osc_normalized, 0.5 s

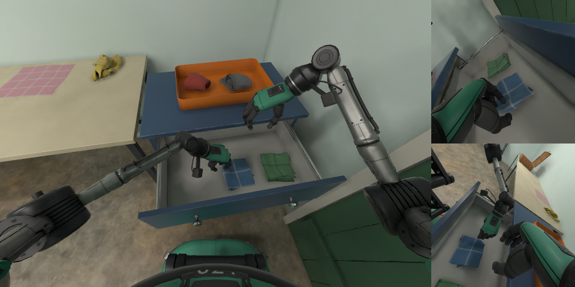R 490 -141 879, -1 1 -100, 0 100 1, 46, tips 15 17 125, 21 77 126, 4 77 125, -13 78 122, -28 79 109. L 445 -19 667, 0 -2 -100, -19 98 -2, 12, tips 15 -26 123, 16 -64 124, 6 -43 74, -10 -40 65, -21 -40 59. Base. Head 0 45. Camera 148 0 1253, 58 0 -81, 0 -100 0

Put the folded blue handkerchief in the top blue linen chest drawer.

[0.000, 0.000, 0.000, 0.000, 0.000, 0.000, 0.05, 0.000, 0.000, 0.000, 0.000, 0.000, 0.000, 0.000, 0.000, 0.000, 0.000, 0.000, 0.000, 0.000, 0.000, 0.000, 0.013, -0.094, -0.057, 0.034, 0.005, -0.001, 0.60, -0.003, 0.084, 0.019, -0.011, -0.099, 0.023, 0.000, 0.002, 0.011, -0.003, -0.001, 0.013, -0.001, 0.006, 0.002, 0.000, 0.000, 0.000, 0.000, 0.000]
